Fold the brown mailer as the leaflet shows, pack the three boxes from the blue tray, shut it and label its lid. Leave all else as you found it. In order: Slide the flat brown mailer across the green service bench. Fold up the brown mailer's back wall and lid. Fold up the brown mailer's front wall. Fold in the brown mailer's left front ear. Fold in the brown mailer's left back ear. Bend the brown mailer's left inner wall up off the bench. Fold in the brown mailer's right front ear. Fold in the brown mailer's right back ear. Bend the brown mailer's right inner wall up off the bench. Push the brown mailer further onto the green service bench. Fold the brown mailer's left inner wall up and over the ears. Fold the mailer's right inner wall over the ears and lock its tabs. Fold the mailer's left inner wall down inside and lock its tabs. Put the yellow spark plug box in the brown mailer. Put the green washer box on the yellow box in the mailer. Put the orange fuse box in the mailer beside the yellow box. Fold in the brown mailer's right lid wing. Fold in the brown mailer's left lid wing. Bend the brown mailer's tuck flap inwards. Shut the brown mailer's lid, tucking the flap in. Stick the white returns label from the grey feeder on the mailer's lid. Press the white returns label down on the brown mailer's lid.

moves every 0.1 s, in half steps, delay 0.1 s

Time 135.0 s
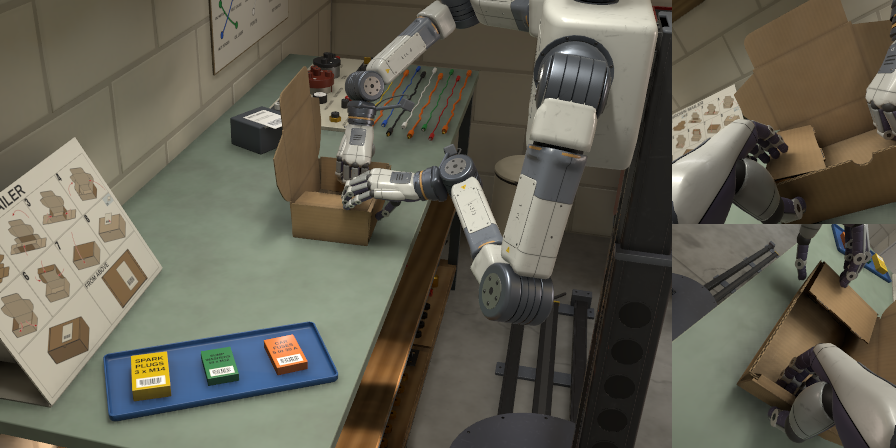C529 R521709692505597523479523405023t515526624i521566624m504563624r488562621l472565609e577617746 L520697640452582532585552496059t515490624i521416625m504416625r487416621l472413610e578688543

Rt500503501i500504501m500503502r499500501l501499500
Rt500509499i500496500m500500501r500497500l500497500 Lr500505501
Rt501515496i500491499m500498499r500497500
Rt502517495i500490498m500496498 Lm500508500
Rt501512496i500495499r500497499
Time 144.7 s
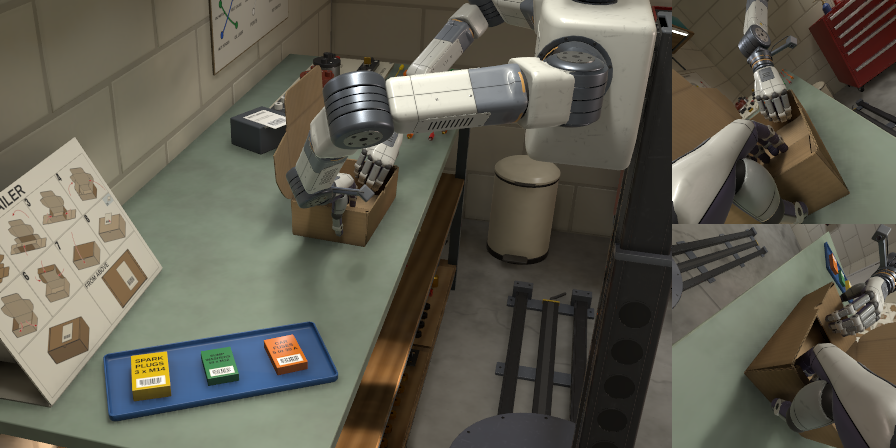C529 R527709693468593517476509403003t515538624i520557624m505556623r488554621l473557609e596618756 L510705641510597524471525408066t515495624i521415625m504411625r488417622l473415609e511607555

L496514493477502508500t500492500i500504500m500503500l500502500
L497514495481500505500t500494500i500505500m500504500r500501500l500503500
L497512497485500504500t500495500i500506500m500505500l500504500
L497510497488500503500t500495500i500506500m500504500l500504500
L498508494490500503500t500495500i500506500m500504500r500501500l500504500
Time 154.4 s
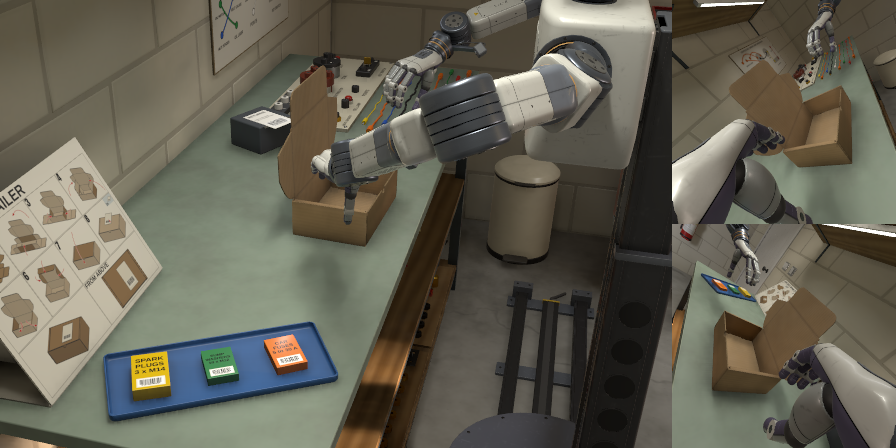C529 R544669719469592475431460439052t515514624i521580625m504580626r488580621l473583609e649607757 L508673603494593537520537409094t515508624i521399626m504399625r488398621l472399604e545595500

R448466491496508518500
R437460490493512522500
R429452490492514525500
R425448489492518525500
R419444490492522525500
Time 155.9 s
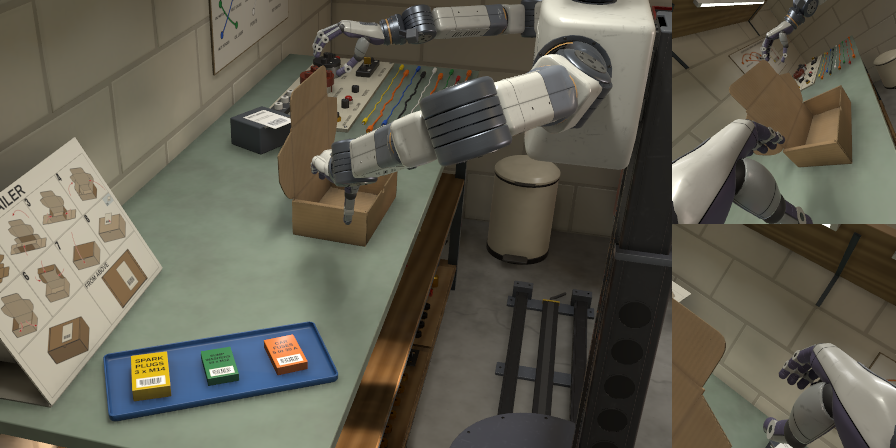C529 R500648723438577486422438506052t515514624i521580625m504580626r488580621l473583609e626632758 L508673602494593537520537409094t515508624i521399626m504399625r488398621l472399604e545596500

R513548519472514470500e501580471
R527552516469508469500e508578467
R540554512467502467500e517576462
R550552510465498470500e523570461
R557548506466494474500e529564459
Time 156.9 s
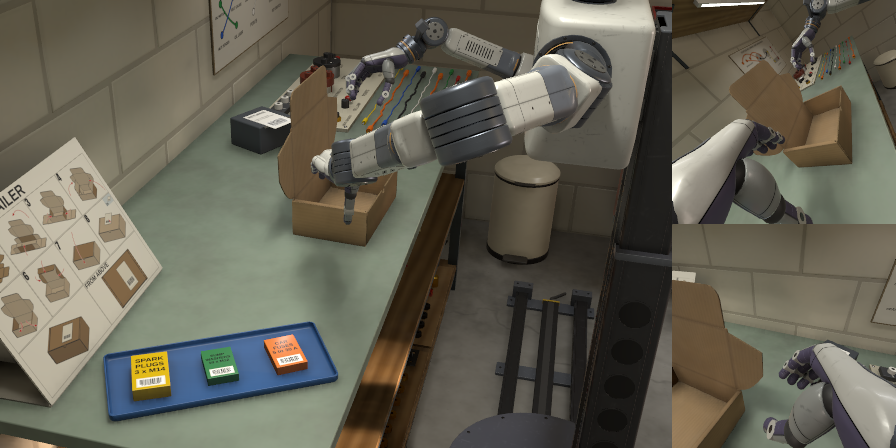C529 R526669726475577441404485521052t515514624i521580625m504580626r488581621l473583609e639664738 L508673603494593537520537409094t515508624i521399626m504399625r488398621l472399604e545596500

R565510504477488498500e536526466
R559506503482490501500e533520469
R553504505484490502500e528516474
R545502505486492504500e523512477
R532500504490494503500
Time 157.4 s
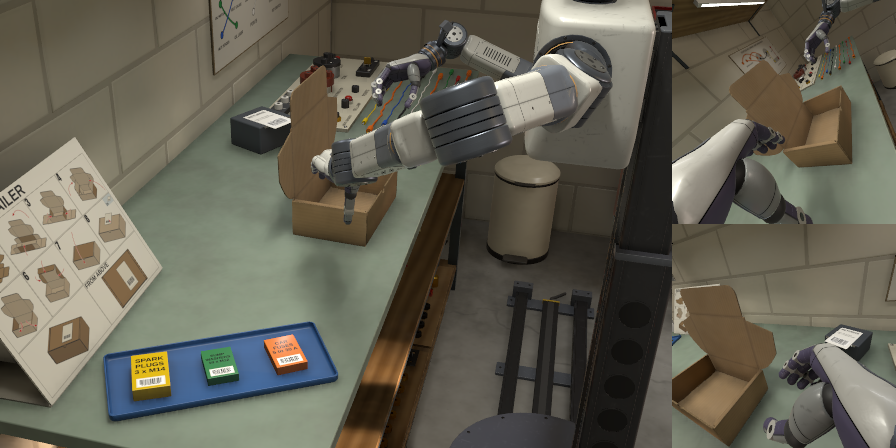C529 R541670727479566428402487516052t515514624i521580625m504580626r488581621l473583609e646669731 L508673602494593537520537409094t515508624i521399626m504399625r488398621l472399604e545596500

R521500503494496502500
R511500501
R504500501498500501500
hold
hold
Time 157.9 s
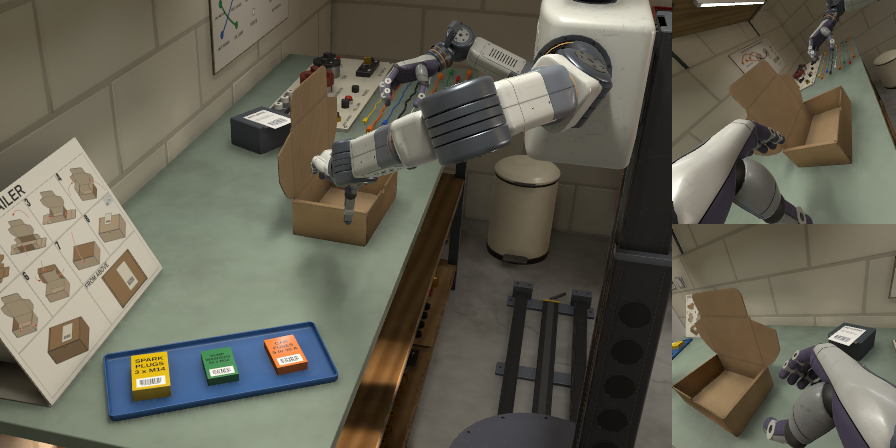C529 R544670727480563425402486515052t515514624i521580625m504580626r488581621l473583609e648670729 L508673603494593537520537409094t515508624i521399626m504399625r488398621l472399604e545596500

hold
L498500501
L492498502501500504500
L482496503502500506500
L472494503503498510500
L460492506502498514500
L450488507503496518500
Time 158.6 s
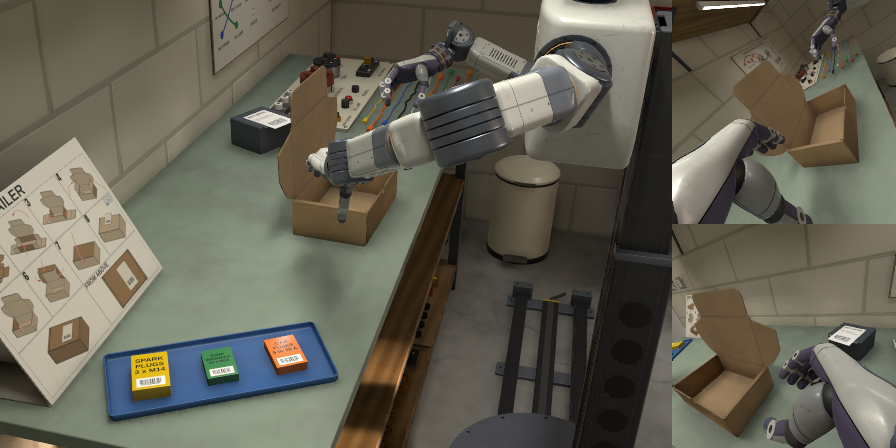C529 R544670727480564425402486515052t515514624i521580625m504580626r488580621l473583609e648670729 L504672603490592538519539410094t515508624i521399626m504399625r488398621l472399604e544598500

L440484507504494522500
L432482508504494524500
L423478506503492526500
L416474501503490528500
L410472497504486532500
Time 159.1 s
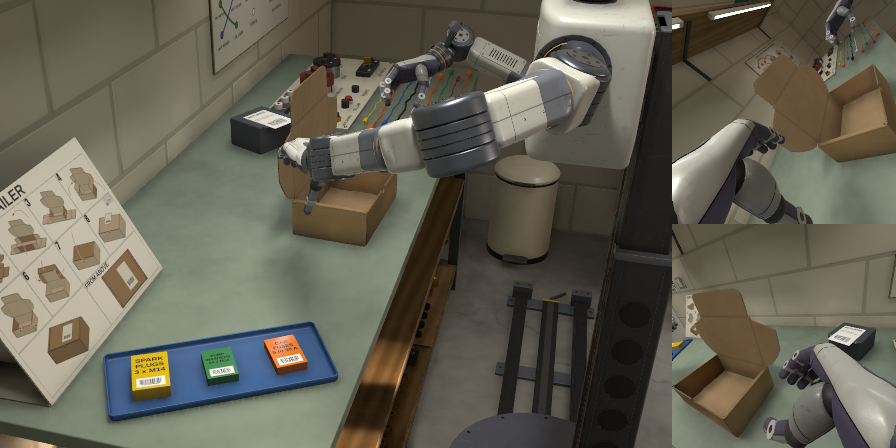C529 R544670727480564425402486515052t515514624i521580625m504580626r488581621l473583609e648670729 L486667605470587539515545412094t515508624i521399626m504399625r488398621l472399604e541603502

L404468488504484532500
L399466479502482532500
L395462472502480532500
L392464460500476531500
L393466447499472529500
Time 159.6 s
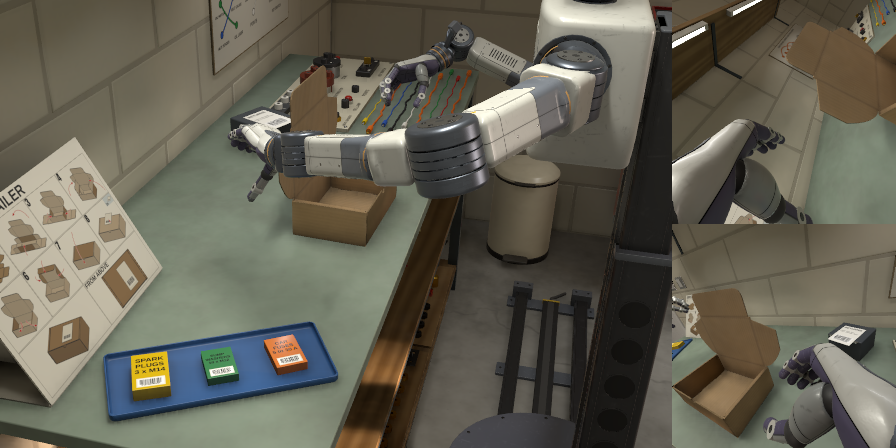C529 R544670727480564425402486515052t515514624i521580625m504580626r488581621l473583609e648670729 L460658600442574534515551415094t515508624i521399626m504399625r488398621l472399604e540611503

L397468432497470530500
L402472418496468526500e506544500
L406476403494464524500e508546500
L408482388495460520500e510546499
L408488369499450511500e505546505
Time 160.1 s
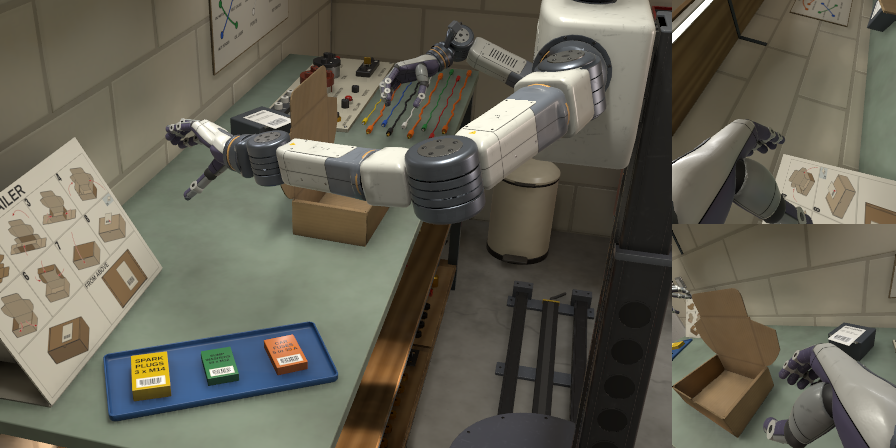C529 R544670727480564425402486515052t515514624i521580625m504580626r488581621l473583609e648670729 L435651580421560513526552419094t515508624i521399626m504399625r488398621l472399604e541621503

L406494355513434493500e497544513
L414512345524422475500e489542521
L439538353532420465500e484542527
L467560366534426458500e487544528
L494578384535434454500e488538526
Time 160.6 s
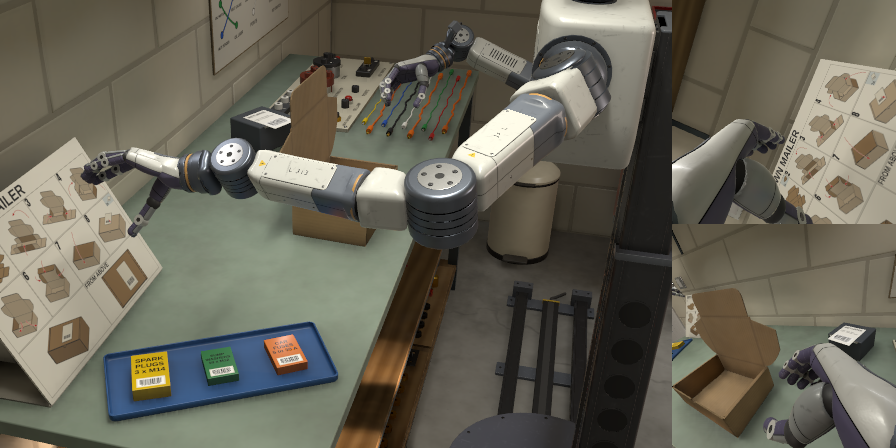C529 R544670727480564425402486515052t515514624i521580625m504580626r488581621l473583609e648670729 L416655543434573480573553456094t515508624i521399626m504399625r488398621l472399604e539631508

L516588405535444452500e492534523
L531588428533452452500e493534522
L538584449531460455500e495532522
L543578466529468459500e497530519
L542568479526476464500e498522515
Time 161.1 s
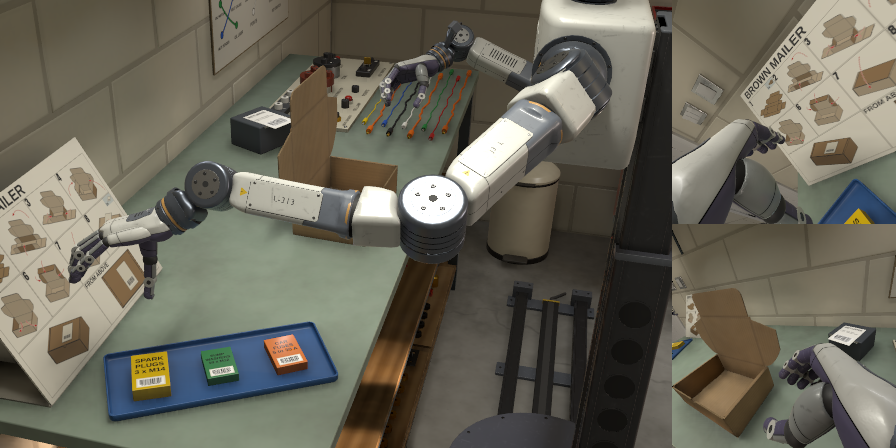C529 R544670727480564425402486515052t515514624i521580625m504580626r488581621l473583609e648670729 L423677523478596486597523506094t515508624i521399626m504399625r488398621l472399604e538639513

L538554486522482472500e499516511
L529540492517488477500e498510509
L522528496512492484500e500508506
L513514501506496490500
L504504501
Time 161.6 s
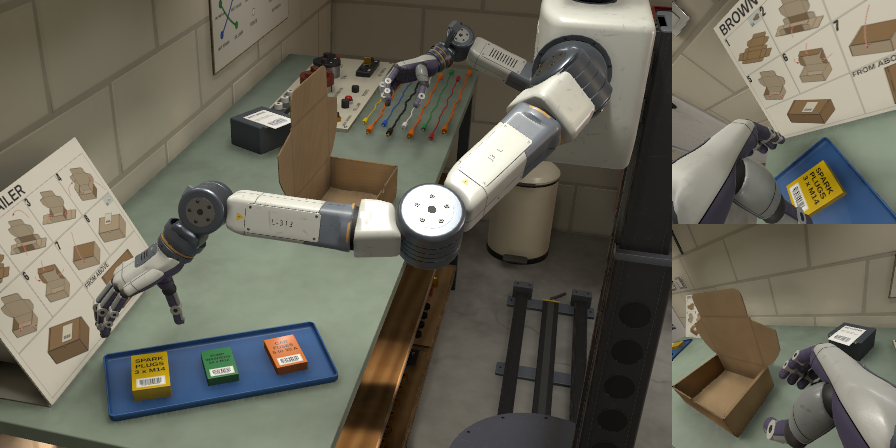C529 R544670727480564425402486515052t515514624i521580625m504580626r488581621l473583609e648670729 L432688521499600500598501520094t515508624i521399626m504399625r488398621l472399604e538642515

hold
hold
hold
L499532496500498500500t500494500i500503500m500505500r500506500l500501501
L500562494500496500500
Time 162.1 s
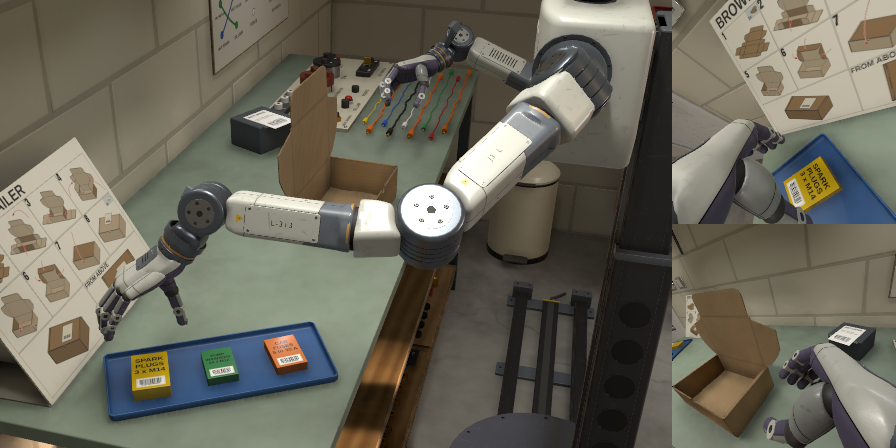C529 R544670727480564425402486515052t515514624i521580625m504580626r488581621l473583609e648670729 L432690521500600500598500520091t515506624i521400626m504400625r488399621l472399604e538642515

L502584491500496500500t500495500i500503499m500505500r500506500l500502501
L499580490501496502500t500495500i500503499m500505500r500506500l500504502
L500570494t500495500i500504500m500505500r500506500l500505502
L499552498t500494500i500506500m500505500r500506500l500505502
L500536500t500495500i500506500m500505500r500505500
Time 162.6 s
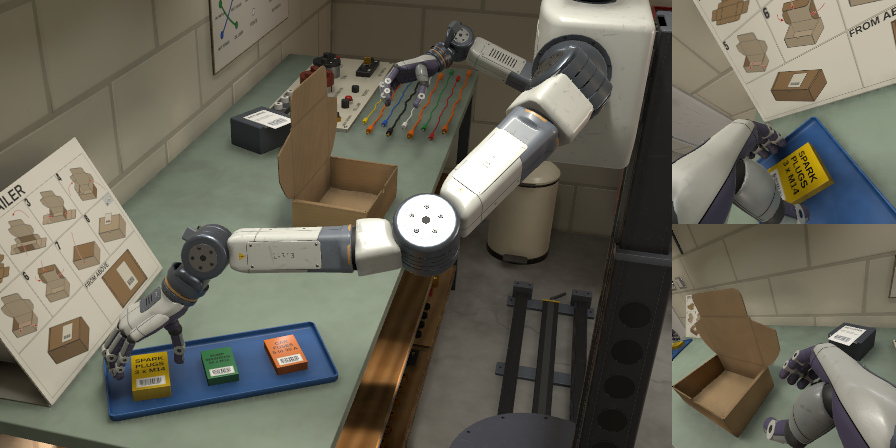C529 R544670727480564425402486515052t515514624i521580625m504580626r488581621l473583609e648670729 L432708520500600500597500523075t515497624i521407625m504408625r488409621l473406607e538648520

L500526500t500495500i500505500m500505500r500505500l500508502
L500516500t500495500i500505500m500505500r500505500l500509501
Lt500495500i500506500m500505500r500505500l500508501
Lt500496500m500505500r500505500l500505500
L500500500t500496500i500505500m500505500r500505500l500505500
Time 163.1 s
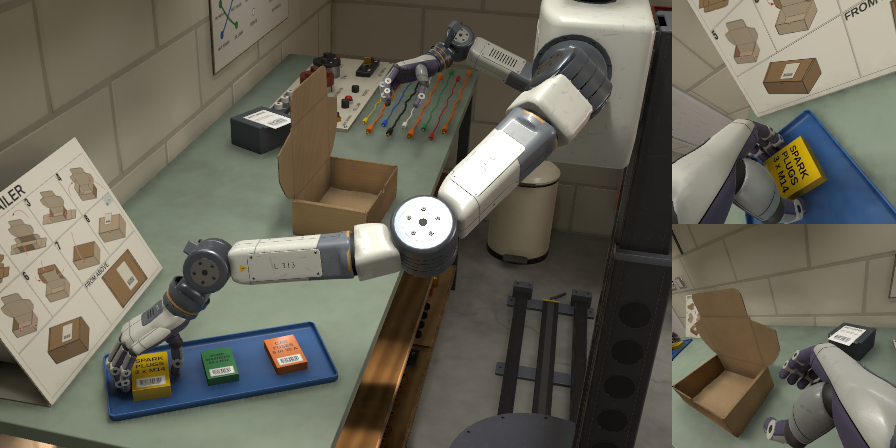C529 R544670727480564425402486515052t515514624i521580625m504580626r488581621l473583609e648670729 L432711520500600500597500523059t515490624i521416625m504416625r488417621l473417609e537649521

Lt500496500i500505500m500505500r500505500l500505500
Lt500501500i500505500m500505500r499500500l500505500
Li500501500m500500501l500505500
Lt500493500i500502500m501500500r500501500l499500500
Lt500484499i500504500m500501500l500498500
Lt500480498i500508499m500504499l500499500
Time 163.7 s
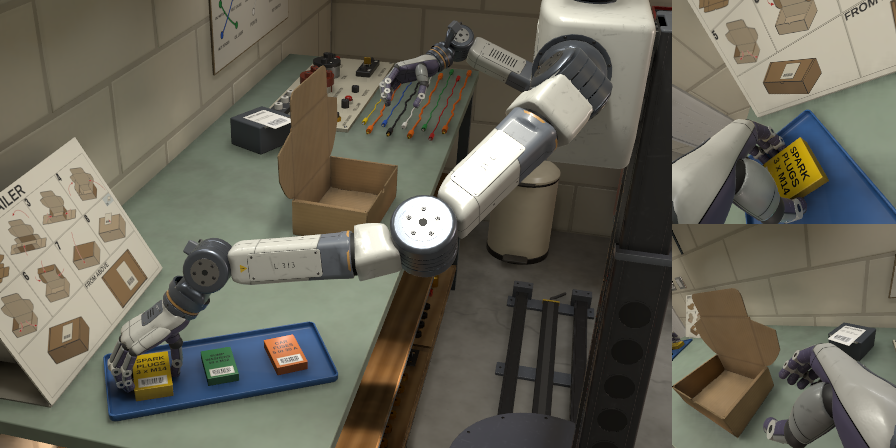C529 R544670727480564425402486515052t515514624i521580625m504580626r488581621l473583609e648670729 L432711520500600500597500523055t516489624i521419625m504419626r487419621l472422609e537649521

Lt500483498i500509499m500505499r500502500l501502500
L500484500t500483498i500512499m500507499r500503500l500503500
L500454500i500511499
L501416502t500482498
L503386505m500505499l500502500
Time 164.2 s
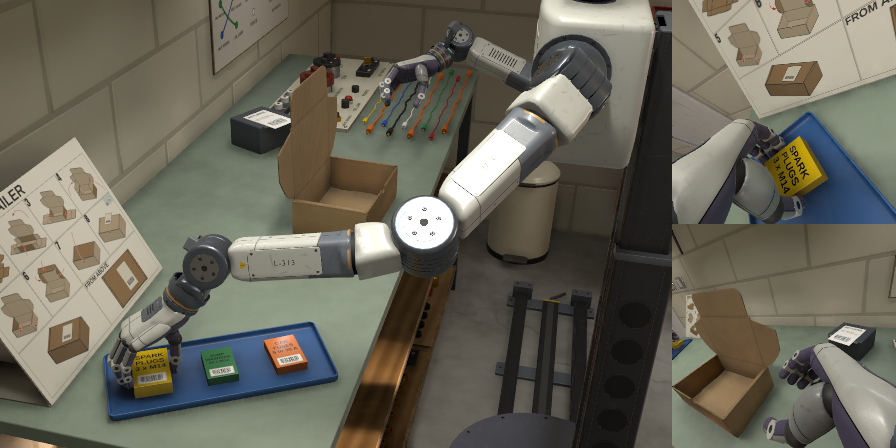C529 R543670727480564425402486515052t515514624i521580625m504580626r488581621l473583609e648670729 L432706520500600500597500523053t516488625i521420625m504420626r487420622l472423609e538647519

L520386528500504500500
L543414561499512498500e528478456
L563452591499518498500e534490458
L575478606499520498500e536498466
L579494612502520499500e531506477
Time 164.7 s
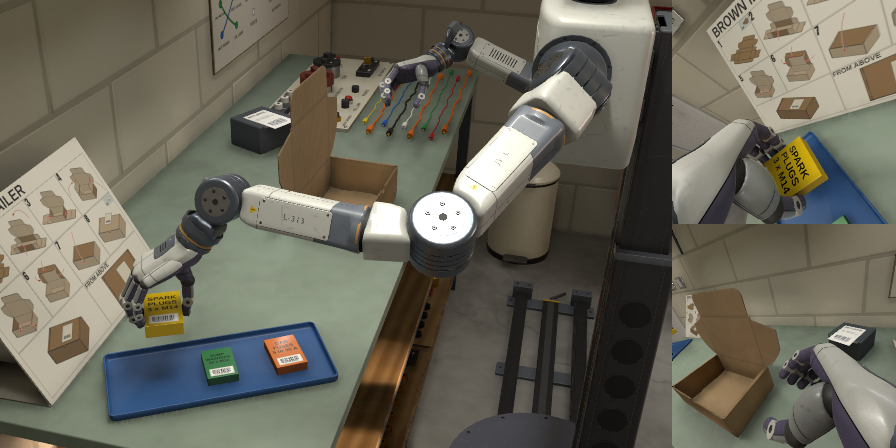C529 R544670727480564425402486515052t515514624i521580625m504580626r488581621l473583609e648670729 L441686532499600499599501515053t516488625i521420625m504420626r487420622l472423609e545643509

L579500614502520499500e525510485
L577500614501520498500e516510492
L578500616501520498500
L577498614501520498500
L580498616501520498500
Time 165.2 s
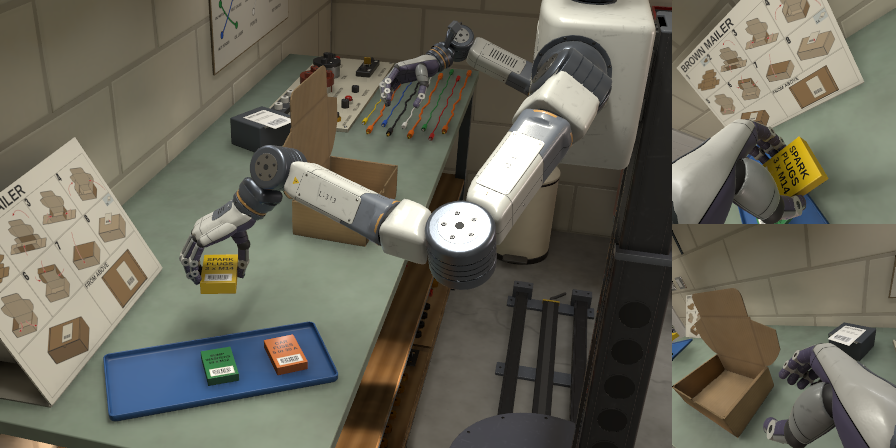C529 R544670727480564425402486515052t515514624i521580625m504580626r488581621l473583609e648670729 L460685560499600500600501498053t516488625i521420625m504420626r487420622l472423609e549646507

L577496614500520500500
L577498614500520500500
L577498614500520500500
L577498612501520498500
L576496615501520498500e476532552
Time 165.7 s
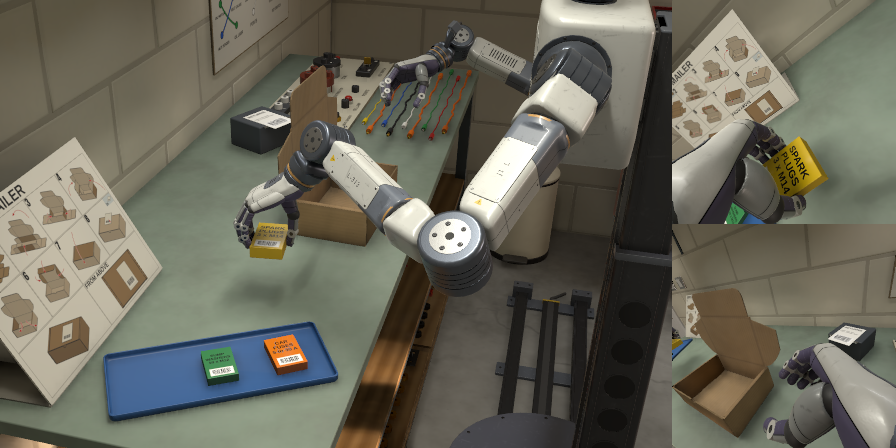C529 R544670727480564425402486515052t515514624i521580625m504580626r488581621l473583609e648670729 L479684588499600500598501481053t516488625i521420625m504420626r487420622l472423609e546654515

L572498616499518498500e471534563
L564496620500514500500
L557498624500510500500
L548496628
L542498630t499482497r500503500l501501500
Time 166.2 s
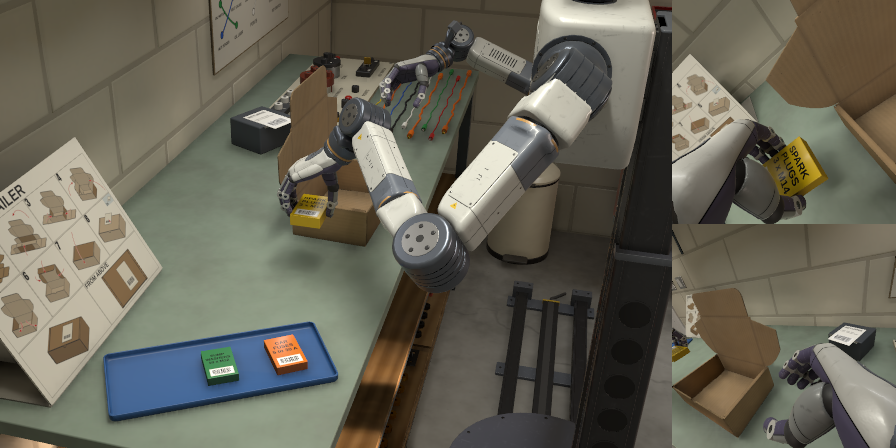C529 R544670727480564425402486514052t515514624i521580625m504580626r488581621l473583609e648670729 L496684618500600500595500470053t516488625i521420625m504420626r487420622l472423609e539663536

L539498632e471522627
L538498631e477512626
L539498632e484506628
L538498631
L538500629
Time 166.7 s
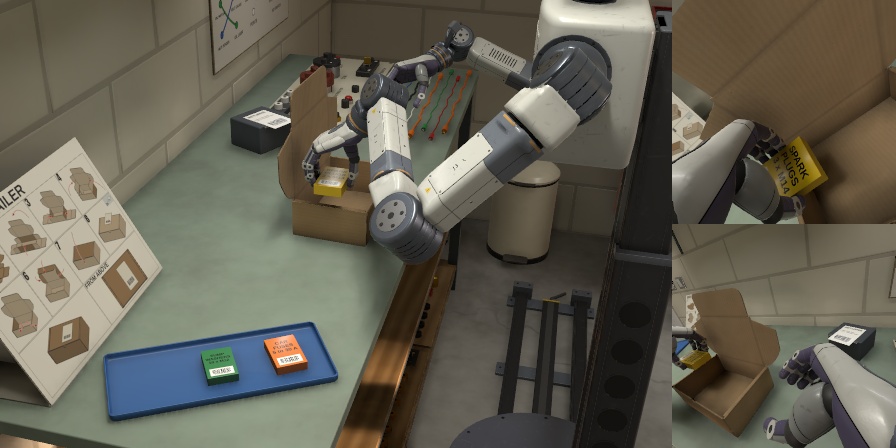C529 R544670727480564425402486514052t515514624i521580625m504580626r488581621l473583609e648670729 L505684650500600500595500470053t516488624i521420625m504420626r487421622l473423609e534666569

L540504628
L534530613
L524570585e528510559
L514602546e528522520
L507610517e528528495
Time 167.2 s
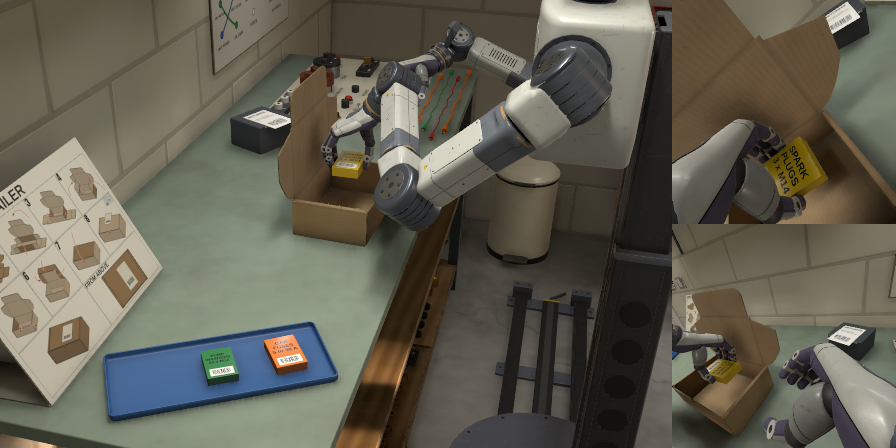C529 R544670727480564425402486515052t515514624i521580625m504580626r488581621l473583609e648670729 L513693677500600499595500469053t516488624i521420625m504420626r487421622l473423609e539668589

L501596502e526526487
L499574496e519520487
L499546498e512512491
L501522498
hold
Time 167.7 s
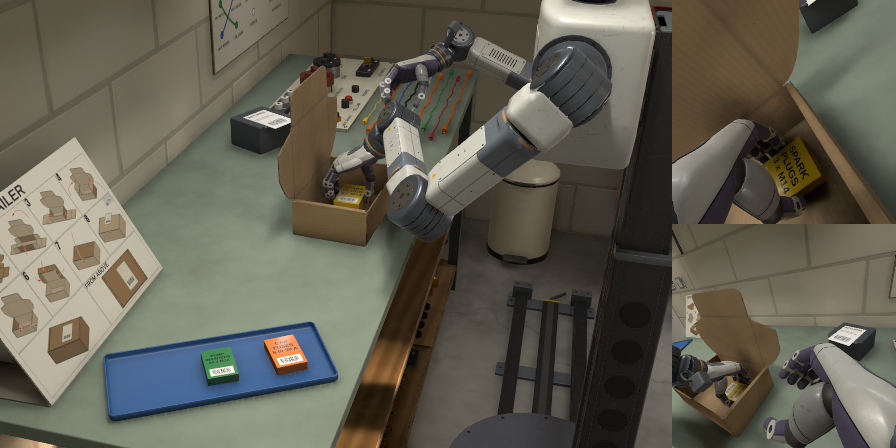C529 R544670727480564425402486515052t515514624i521580625m504580626r488581621l473583609e648670729 L514711679500600500595500469053t516488624i521420625m504420626r487421622l473423609e543672588

hold
hold
Lm501505499l499501500
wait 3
L499504498t499491499i500505499m500503499r500502500
L499506498t500499500i499500500m499500500r500501500l500501500
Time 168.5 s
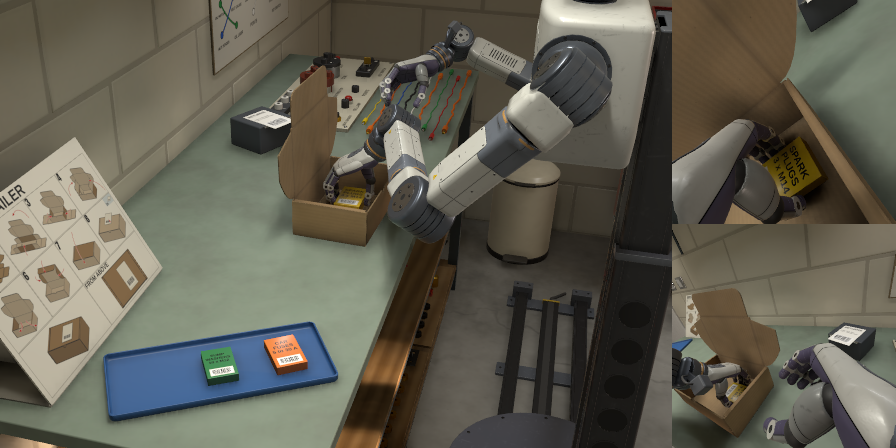C529 R544670727480564425402486515052t515514624i521580625m504580626r488581621l473583609e648670729 L514712678500600500595500469053t516488624i521420625m505420626r487421622l472423609e543672587

L499498498t500502500i500498500m500498500r500498500l500498500
L499484498t500504500i500495500m500495500r500495500l500495500
L498440501t500509500i501489500m500489500r500490500l499487500
L498398499t500512500i500488500m500488500r500486500l500485499
L496380485t499508500i500492500e463468501
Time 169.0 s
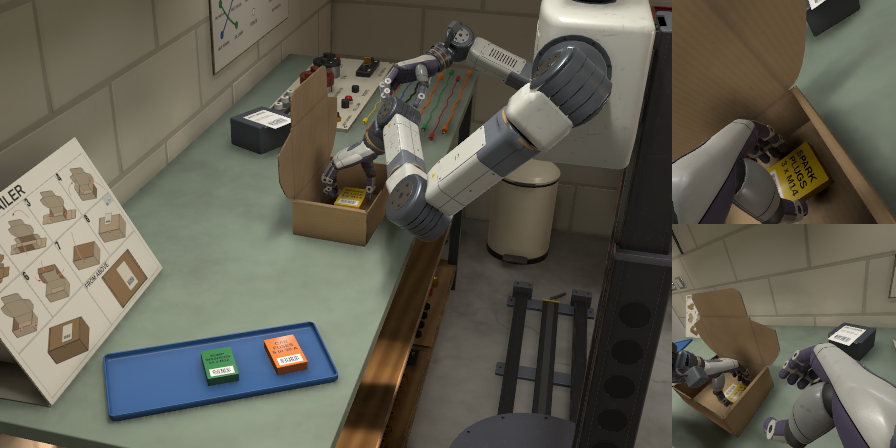C529 R544670727480564425402486515052t515514624i521580625m504580626r488581621l473583609e648670729 L513701678500600500595500470073t516498624i521409625m504410626r487411622l472410609e541670588

L490390461t499503500i500497500r500495499
L476426424l500497499
L466468393t500499500
L461496376
L460502372e494500375
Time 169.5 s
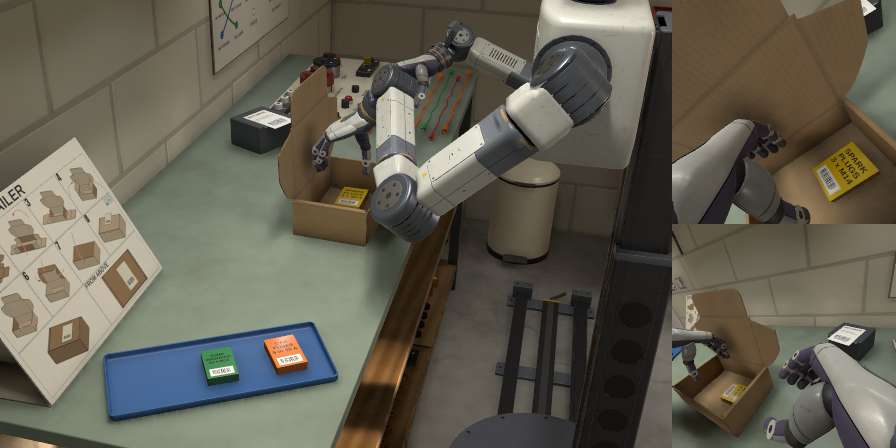C529 R544670727480563425402486515052t515514624i521580625m504580626r488581621l473583609e648670729 L507686659500600500595500470079t515500624i521406625m504406626r487406621l472405607e535667573

L461502374e500492374
L461502376e507488376
L464502377e516486378
L465504373e523480374
L466506370e532472376
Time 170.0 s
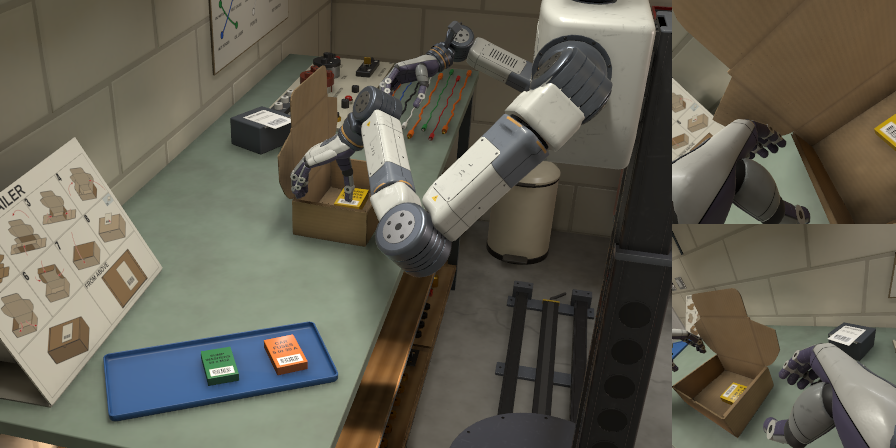C529 R544670727480563425402486515052t515514624i521580625m504580626r488581621l473583609e648670729 L498686627500600500595500469079t515500624i521406625m504406626r487406621l472404607e537664541

L468510372e539466380
L465512373500492500500e541462390
L460512378500486500500e542460406
L452514380500480500500e539460420
L448516381500476500500e536460431
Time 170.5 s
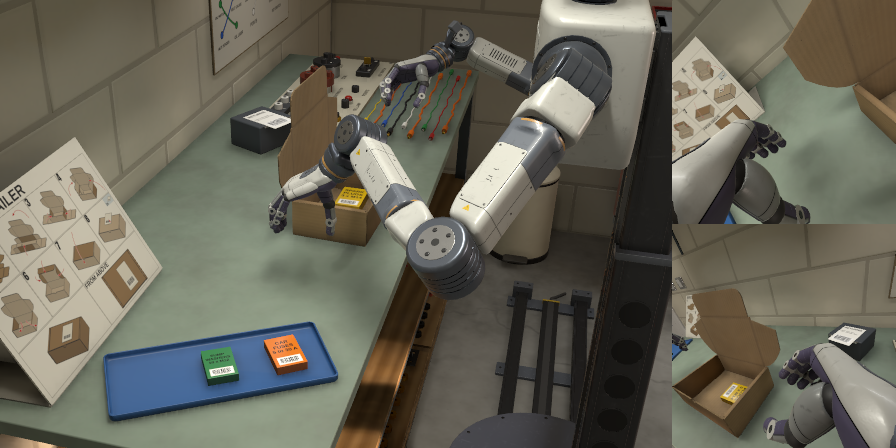C529 R544670727480563425402486515052t515514624i521580625m504580626r488581621l473583609e648670729 L488689596500600500597500477079t515500624i521406625m504406626r487406621l472404607e547655516

L446516380500472500500
L448516379500474500500
L448516381500474500500
L448516381500474500500
L448516381500474500500
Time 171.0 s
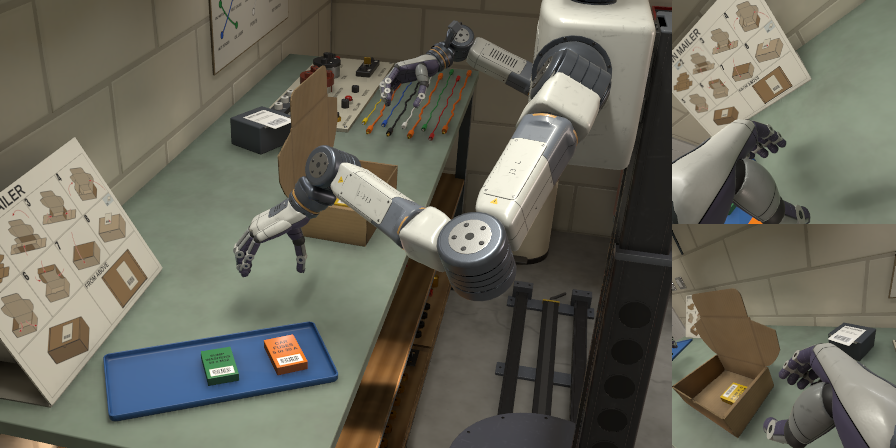C529 R544670727480564425402486515052t515514624i521580625m504580626r488581621l473583609e648670729 L475693567500600501600500499079t515500624i521406625m504406626r487406621l472404607e555646503

L446514380498474501500
L448516381498474501500
L448514381498474501500e505478486
L448516381500474500500
L450514387501474502500
